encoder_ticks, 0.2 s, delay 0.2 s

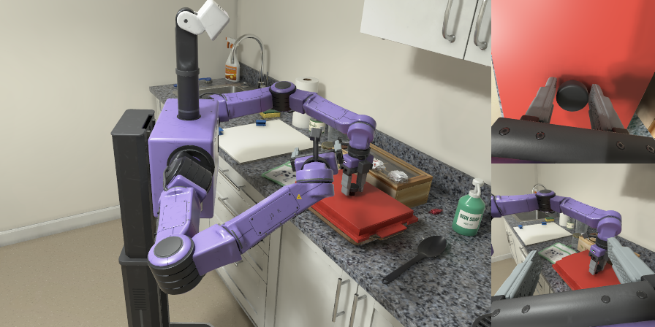R joints 145 97 51 129 150 57 -97, 397 -174 342, 18 98 -7, 95 -16 29, 94. L joints 100 18 79 73 70 104 137, 571 52 103, 0 0 -100, 90 44 0, 47. Torso joints 779. Base. Camera 189 -1221 823, 2 89 -45, 100 -1 3
3700,3151,2625,3511,3755,2693,949,94,3191,2247,2949,2875,2841,3226,3610,47,779,0,0,2048

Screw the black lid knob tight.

3700,3150,2625,3512,3755,2693,949,94,3189,2245,2950,2871,2840,3229,3633,7,779,0,0,2048
